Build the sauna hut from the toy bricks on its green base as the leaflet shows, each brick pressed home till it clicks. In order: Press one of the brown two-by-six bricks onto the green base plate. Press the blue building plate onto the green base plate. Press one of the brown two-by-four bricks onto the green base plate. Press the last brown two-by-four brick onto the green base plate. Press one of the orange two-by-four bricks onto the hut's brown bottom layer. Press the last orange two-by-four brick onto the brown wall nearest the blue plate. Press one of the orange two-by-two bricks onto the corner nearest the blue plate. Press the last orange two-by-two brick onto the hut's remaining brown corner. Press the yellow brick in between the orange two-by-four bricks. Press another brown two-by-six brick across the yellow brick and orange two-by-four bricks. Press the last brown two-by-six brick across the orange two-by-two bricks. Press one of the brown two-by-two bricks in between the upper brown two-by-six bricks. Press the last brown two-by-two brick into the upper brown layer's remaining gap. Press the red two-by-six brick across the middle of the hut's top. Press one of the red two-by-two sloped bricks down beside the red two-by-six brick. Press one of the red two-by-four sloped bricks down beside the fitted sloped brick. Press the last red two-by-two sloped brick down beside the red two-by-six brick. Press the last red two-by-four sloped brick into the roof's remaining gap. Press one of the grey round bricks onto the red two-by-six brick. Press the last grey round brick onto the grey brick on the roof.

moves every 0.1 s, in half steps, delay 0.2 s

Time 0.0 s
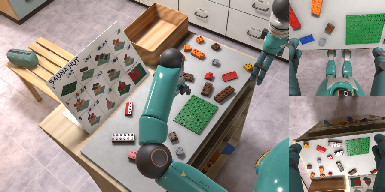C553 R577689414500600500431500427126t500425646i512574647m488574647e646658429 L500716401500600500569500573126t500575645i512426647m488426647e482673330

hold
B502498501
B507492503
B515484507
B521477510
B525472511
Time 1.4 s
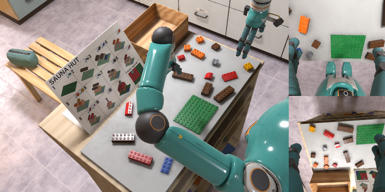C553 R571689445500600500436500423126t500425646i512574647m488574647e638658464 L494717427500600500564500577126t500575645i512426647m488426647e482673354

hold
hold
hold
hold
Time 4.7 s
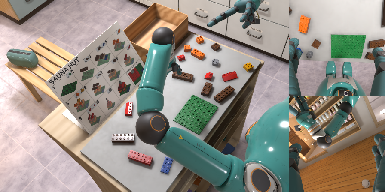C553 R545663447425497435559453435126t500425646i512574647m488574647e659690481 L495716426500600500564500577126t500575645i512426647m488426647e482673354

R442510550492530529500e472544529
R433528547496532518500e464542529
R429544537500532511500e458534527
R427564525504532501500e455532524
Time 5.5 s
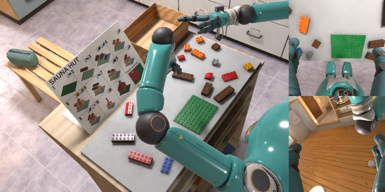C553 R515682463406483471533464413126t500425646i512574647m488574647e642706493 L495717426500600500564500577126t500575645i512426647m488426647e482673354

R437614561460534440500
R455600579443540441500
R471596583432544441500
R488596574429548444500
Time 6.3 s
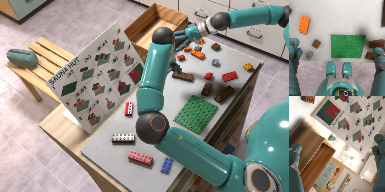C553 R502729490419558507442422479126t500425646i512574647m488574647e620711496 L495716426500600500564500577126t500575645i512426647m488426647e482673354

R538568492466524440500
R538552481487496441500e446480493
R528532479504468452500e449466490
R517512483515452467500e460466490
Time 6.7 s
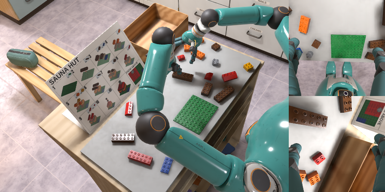C553 R511745488457590497410457505126t500425646i512574647m488574647e610709495 L495717426500600500564500577126t500575645i512426647m488426647e482673354

R510502487516448477500e466472490
R507498493517450483500e471470489
R506494494514454485500e477468489
R507494496512456487500e479474491
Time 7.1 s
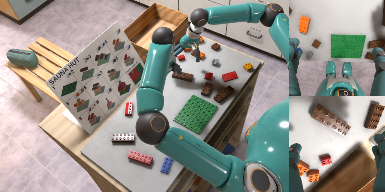C553 R513746485473596495409473470126t500425646i512574647m488574647e602702493 L495716426500600500564500577126t500575645i512426647m488426647e482673354

R507492498511458488500e480476492
R507492498510460487500e480476489 Le501498501
R506490500508462488500e483478489
R507490498507466490500e487480490
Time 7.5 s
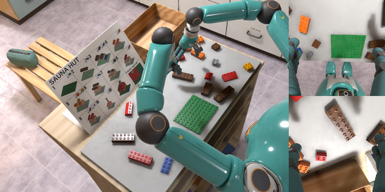C553 R515744484484599496422485440126t500425646i512574647m488574647e598696491 L495716426500600500564500577126t500575645i512426647m488426647e482672353

R506486500507468490500e488476489
R506488500505470491500e486476489
R507490501505474491500e490480490
R507490501503478491500e491484492
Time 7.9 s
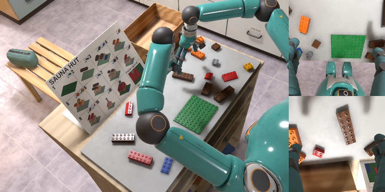C553 R517742484492600498439493421126t500425646i512574647m488574647e595691489 L495716426500600500564500577126t500575645i512426647m488426647e482672353

R504490501501480493500e490490493
R503488500503482494500e494484492
R506494500503484494500
R503492500501488496500
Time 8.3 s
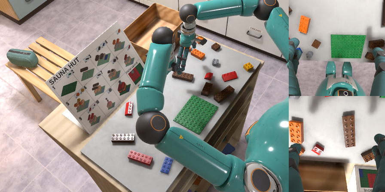C553 R518740484498600499452498412126t500425646i512574647m488574647e593688487 L495717426500600500564500577126t500575645i512426647m488426647e482673353

R501496501501492499500
R501496501501494499500
hold
hold
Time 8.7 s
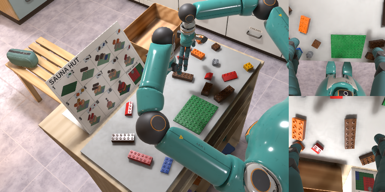C553 R519739484500600500459500409126t500425646i512574647m488574647e592688486 L495716426500600500564500577126t500575645i512426647m488426647e482673353

R500500500
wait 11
Rt500508500i500492500m500492500 L498502496500502500500t500492500i500509500m500509500
R499502499t500512500i500488500m500488500 L498502490500506500500t500488500i500512500m500512500
R497502497t500511500i500489500m500489500 L498504482500512500500t500489500i500511500m500511500
R498502496t500508499i500490499m500490499 L499508475500516500500t500492500i500511500m500511500
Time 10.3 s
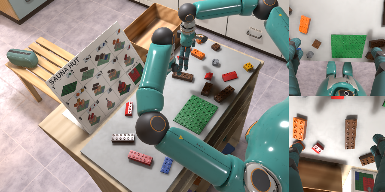C553 R519739484500600500459500409116t500433646i512566647m488566647e592688486 L494717425500600500565500576116t500568646i512434647m488434647e482673352

R498504496t500507500i500489500m500489500e497494497 L496510466500522500500t500493500i500511500m500511500
R496504496t500506500i500489500m500489500 L495510459500526500500t500494500i500511500m500511500
R496504496t500506500i500488500m500488500 L494512453500528500500t500494500i500511500m500511500
R496508493t500507500i500489500m500489500 L496518452500530500500t500493499i500511496m500511496
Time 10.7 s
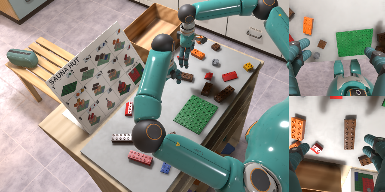C553 R518739484500600500459500409093t500442646i512553647m488553647e592687486 L494719418500600501577500564093t500558646i512448647m488448647e478674346

R496510493t500508500i500488500m500488500 L496520452499532499500t500492500i500511492m500511492
R496510493t500508500i500488500m500488500 L494522453499530499500t500492500i500513485m500513485
R496510493t500509500i500488500m500488500 L495526456500528500500t500491496i500511487m500511487
R493510493t500509500i500495500m500495500 L496528458500528500500t500491493i500508492m500508492
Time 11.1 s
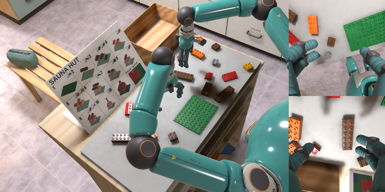C553 R517741482500600500459500409070t500451646i512538647m488538647e591688486 L492723407500600501589500545068t500549646i512464638m488464638e474678335

R493512493t500509500i500495500m500495500 L496530458499528499500t500491489
R494514492t500511500 L495532456499528499500t500488487
R494514489t500501499 L496534458500526500500t500490491
R493514490t500504499i500494499m500494499 L496532458500526500500t500497502i500503500m500503500
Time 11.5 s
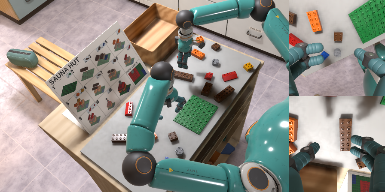C553 R516744481500600500459500409051t500463646i512531647m488531647e589689486 L491730398500600500597500524047t500535634i512471631m488471631e472682326

R493516490t500501500i500499500m500499500 L496532458500526500500t500506505i500501500m500501500
R493518490t500505499i500498499m500498499 L496532458500526500500t500501499
R494516492t500503500i500502500m500502500 L495532459499526499500t500497495
R494514492i500500499m500500499 L495532459499526499500e503510459
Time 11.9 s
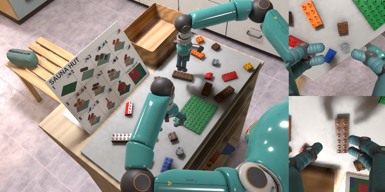C553 R514748478500600500459500409045t500466645i512528646m488528646e587690485 L490737388500600501600500504044t500534634i512473630m488473630e471686316

R494514492t500502501i500502501m500502501 L496534460500526500500t500501499
R496514493 L496534460500526500500t500498499
R496514496 L496536463500524500500
R496512496 L496538466500522500500
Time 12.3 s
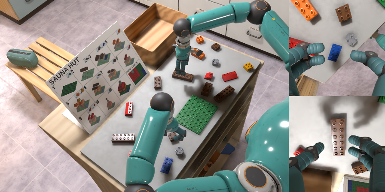C553 R513751477500600500459500409043t500469646i512530647m488530647e586692485 L489745379500600500599500484041t500531630i512473630m488473630e471689306

R496510496 L496540469500518500500
R497508494 L498540473500516500500
R498506496 L498536479500514500500
R497506497 L498532484499510501500
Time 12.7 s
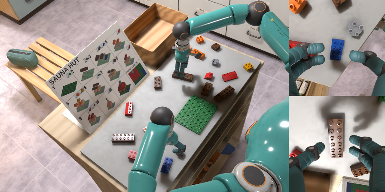C553 R512753476500600500459500409043t500469646i512530647m488530647e585693485 L489754372500600500595500469039t500529629i512473630m488473630e472693299

R497506497499498501500 L500526489500508500500
R499504499 L500520492
R499502499500500500500 L500512494500502500500
R499502499 L500506497
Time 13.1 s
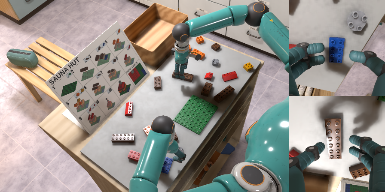C553 R511754475500600500459500409043t500469646i512530647m488530647e585694485 L488759370500600500593500464039t500529629i512473630m488473630e473694296

R500502500
L500502500
hold
L500500500
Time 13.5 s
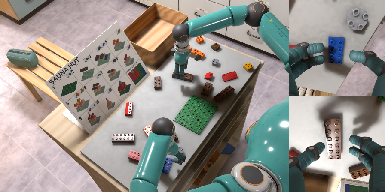C553 R511755475500600500459500409043t500469646i512530647m488530647e584694485 L488760369500600500593500463039t500529629i512473630m488473630e473695296

hold
R500504508500502500500
R500508514500504500500
R500516511500504500500e500500500
R499522504t500501499i500498499m500498499
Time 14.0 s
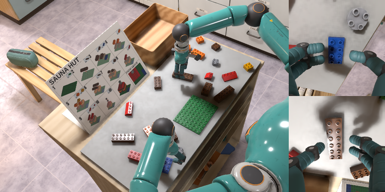C553 R511755476500600500458500409043t500469646i512530647m488530647e585694485 L488760369500600500593500463039t500529629i512473630m488473630e473695296

R499522499t500505499i500496499m500496499
R501522499t500504500i500496500m500496500
R500516500t500504500i500495500m500495500
R500510500t500504500i500495500m500495500
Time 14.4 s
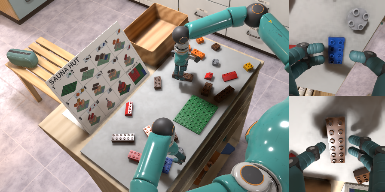C553 R511760477500600500457500410037t500473645i512527646m488527646e584696485 L488760369500600500593500463039t500529629i512473630m488473630e473695296

R500504500t500504500i500495500m500495500
Rt500504500i500495500m500495500
Rt500499500i500495500m500499500
Rt500508497i500494498m500494498
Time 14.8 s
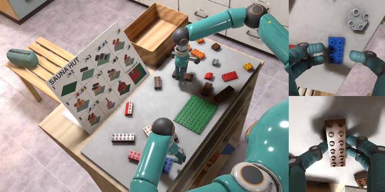C553 R511761477500600500457500410029t500476646i512522647m488522647e584696485 L488760369500600500593500463039t500529629i512473630m488473630e473695296

R500498500t500519493i500488495m500487495
R500490500t500526489i500482493m500481493
R500478494500496500500
R498468473500480500500i500481493m500481493
R496464449500464500500
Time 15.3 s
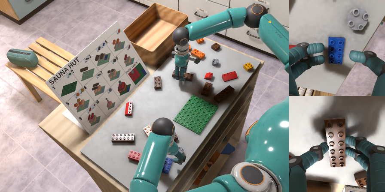C553 R511760477500600500457500410025t500478645i512521646m488521646e584695485 L488760369500600500593500463039t500529629i512473630m488473630e473695296

R494472428500448500500
R493484411499436499500e475490482
R493492403499430499500e467490477
R493496403499428499500e464492474
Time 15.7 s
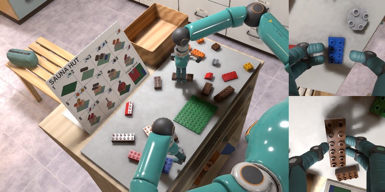C553 R510753464500600500488500401025t500478644i512521646m488521646e581692482 L488760369500600500593500463039t500529629i512473630m488473630e473695296

R492496401500428500500
R493500403500430500500
R493504405499430499500
R493508411497436500500
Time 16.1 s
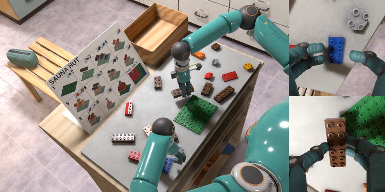C553 R508752442500600500542500409025t500478644i512521646m488521646e572692476 L488760369500600500593500463039t500529629i512473630m488473630e473695296

R495512432497450500500e468506473
R497512453499466499500
R499512477500484500500
R500512494
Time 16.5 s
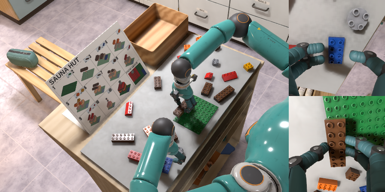C553 R507754425501600500577499436025t500478644i512521646m488521646e564693470 L488760369500600500593500463039t500529629i512473630m488473630e473695296

R500508500
hold
hold
R496504507499504501500 L499516499e500498503
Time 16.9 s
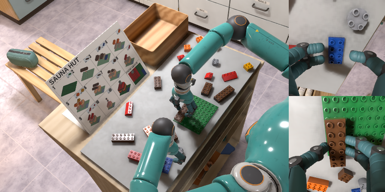C553 R507756423500600500579500439025t500478644i512521646m488521646e563694469 L488760369500600500593500463039t500529629i512473630m488473630e473695296

R495506514499506501500 L499530499
R496508510 L500530500t500498500i500502500m500502500
R497510503 L500524500t500497500i500503500m500503500
R500508500 L499516499t500499500i500501500m500501500
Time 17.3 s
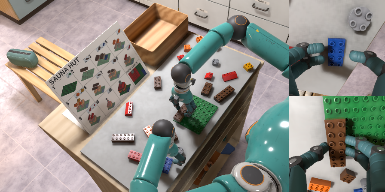C553 R506757425500600499578500437025t500478644i512521646m488521646e564695470 L488765369500600500593500463039t500529629i512473630m488473630e472696297

R500506500 L501508499t500497499i500502499m500502499
R500508500 L500502500t500496500i500505500m500505500
R500508500 L500502500
Lt500497501i500504501m500504501
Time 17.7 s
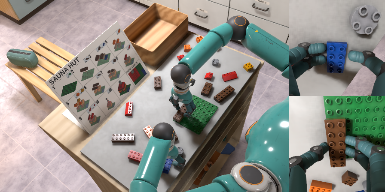C553 R506759425500600499578500437025t500478644i512521646m488521646e564696470 L488768369500600500593500463034t500526629i512475630m488475630e472697297

Lt500500501i500505500
Lt500501499i500501499m500501499
Lt500498498i500502498m500502498
Lt500497498m500503499
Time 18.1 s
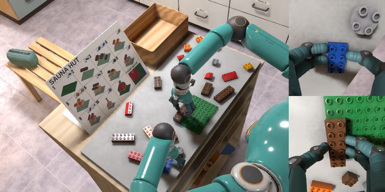C553 R506759425500600499578500437025t500478644i512521646m488521646e564696470 L488768369500600500593500463028t500524630i512480631m488479631e472697297

R500500500 Lt500498499i500501500m500501500
R500498500 Lt500497500i500502500m500502500
R500498500500502500500 Lm500503500
R500502503
R500504503 Lt500497499
R500506500
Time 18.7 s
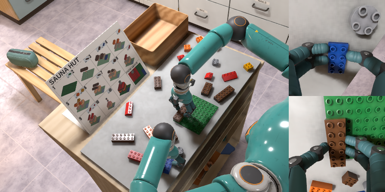C553 R506759425500600499577500436025t500478644i512521646m488521646e564696471 L488768369500600500593500463026t500523629i512480630m488480630e472697297

hold
hold
R500514500
R500524500499500499500
R500530500
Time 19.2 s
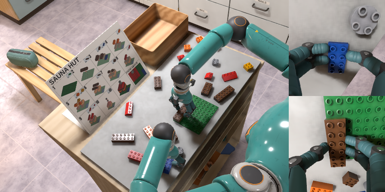C553 R506760425499600499577500436025t500479644i512521646m488521646e564696471 L488767369500600500593500463026t500523629i512480630m488480631e472697297

R500536500498500496500
R500538500
hold
hold
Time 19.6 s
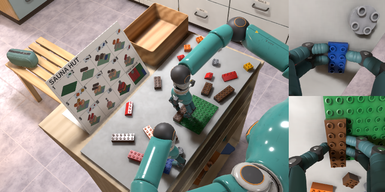C553 R506761425500600498577499436025t500479644i512521645m488521645e564698471 L489767369500600500593500463026t500523629i512480630m488480631e472697297

R500514500501500499500t500512497i500490498m500490498 L496492502
R500500500503500500500t500501500i500499500m500500501 L499480504
R500498500t500499500i500501500m500501500 L507468513500494500500t500497499i500503499m500503498
R500498500t500498500i500502500m500502500 L519462526500484500500t500496499m500504498
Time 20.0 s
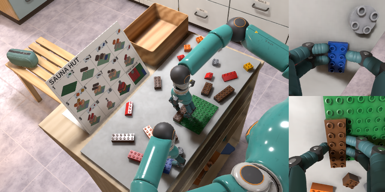C553 R506760425500600499577499436027t500478644i512522646m488522646e564697471 L488766369500600500593500463025t500523629i512480630m488480631e472696297

R501486501t500497499i500503499m500503499 L537470551500470500500i500504499
R503472506i500503500e507480501 L550484572500458500500t500495498m500505498e478488593
R511462527500496500500t500498500i500503500m500503500e523474514 L559494583500452500500t500494498i500505499e483488614
R521460553500494500500t500496501i500504501m500504501e539478529 L565498586500450500500e491492621
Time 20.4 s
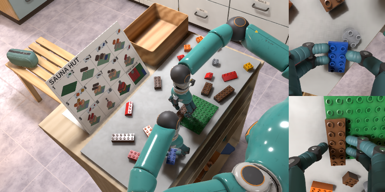C553 R506757426500600500577500436033t500475644i512525646m488525645e564695471 L496759379500600500599500484025t500523630i512481630m488481630e469694310

R532464583500490500500e559486545 L565500586500448500500e500492619
R541472608500488500500t500497501e575494555 L563500587501448501500
R547478616500488500500t500498501i500502500m500502500e581496552 L563502587501448501500
R546476615500486500500t500498501 L563500587501448501500
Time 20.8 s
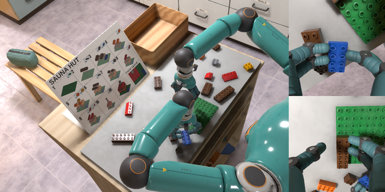C553 R513749443500600500581500442040t500471645i512528646m488528646e577692480 L510759399500600500597501523025t500523630i512481631m488481630e469692337

R545480612501486499500 L565500586503448500500
R544488608501488499500 L563500585503448500500e545492598
R533498584500490500500 L560504582501450499500e549490588
R523504557500494500500 L556506578503454500500
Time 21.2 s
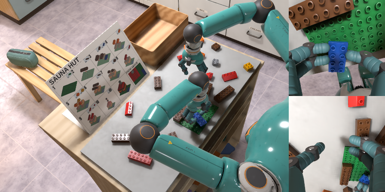C553 R524745468500600500587500450043t500469646i512530646m488530646e594692489 L524759418499600500581501559025t500523630i512481631m488481630e477691361

R511504529501496499500 L543508557501464501500
L528506537500478500500
L513508518501490499500
L502512504
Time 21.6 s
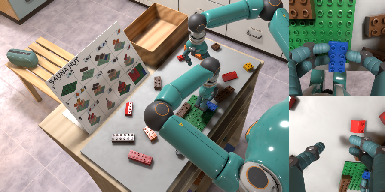C553 R527746476500600500589500454043t500469646i512530646m488530646e599693490 L534760431499600500562501579025t500523630i512481631m488481630e487690375

hold
hold
L500500500
hold
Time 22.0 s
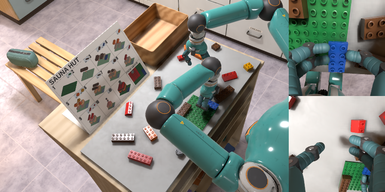C553 R527746476500600500589500453043t500469646i512530646m488530646e599693490 L534762432499600500561500579025t500523630i512481631m488481630e487691376

L500502500
L500506500503500500500
L501510499504500501500
L499510499
L500508500
L500506500
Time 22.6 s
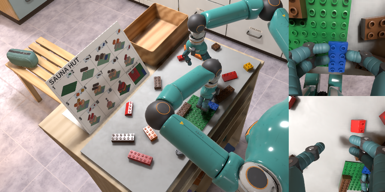C553 R527746476500600500589500453043t500469646i512530646m488530646e599693490 L534764432499600502561499579025t500523630i512481631m488481630e486692375

hold
hold
Lt500495497i500503499m500503499
L500498500t500498499i500501500m500501500
L500496500t500501500i500499500m500499500
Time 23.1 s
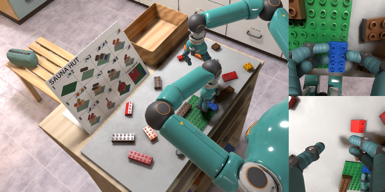C553 R527746476500600500589500453043t500469646i512530646m488530646e599693490 L534764432499600502561499579025t500523630i512481631m488481630e486692375

L500494500t500503500i500498500m500498500
L501490499t500504500i500496500m500496500
L503488497t500501500i500497500m500498500
L506490497499500499500t500499500m500499500
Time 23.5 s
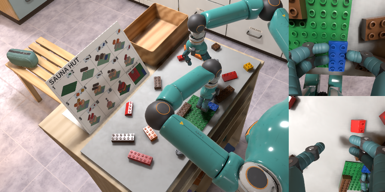C553 R527746476500600500589500453043t500469646i512530646m488530646e599693490 L535763432499600502561499579029t500525630i512479631m488479631e486692375

L510492495t500497500i500501500
L513496495499500499500t500496499i500503499m500502500
L511500497496500499500t500496500i500504500m500503500
L506504497t500499499i500501499m500501499
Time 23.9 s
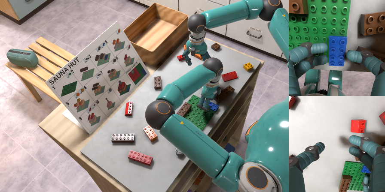C553 R527746476500600500589500453043t500469646i512530646m488530646e599693490 L536761431500600501561499579028t500523630i512478631m488478631e487691375

L501506499t500498499i500502499m500502499
L500506500t500497500i500505500m500505500
L500504500m500504501
Lt500497501m500504501
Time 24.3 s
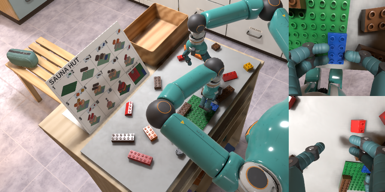C553 R527746476500600500589500453043t500469646i512530646m488530646e599693490 L537762430500600500561500579021t500520629i512482630m488481630e487692376

Lt500500499i500501500m500501500
Lt500497499i500502499m500502499
Lt500501500i500501500m500501500
L500502500t500498499i500502499m500502499
L500510500t500499500i500501500m500501500
L500516500i500499500m500499500
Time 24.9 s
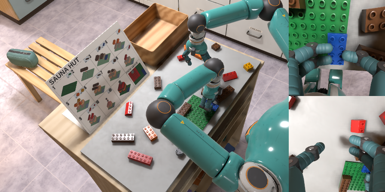C553 R527746476500600500589500453043t500469646i512530646m488530646e599693490 L537762430500600500561500579015t500517629i512486630m488485630e487692376

L500522500t500500501m500499501
L501528499t500500502i500498502
L501526499t500501502i500498502m500499502
Lt500499501i500500501m500500501
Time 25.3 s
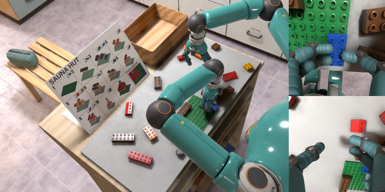C553 R527746476500600500589500453043t500469646i512530646m488530646e599693490 L537764430500600500561500579013t500515627i512486629m488485629e487693376

Lt500498500i500502501m500502501
Lt500496499i500503500m500503500
L501518499
L501504501t500501501i500499502m500499502
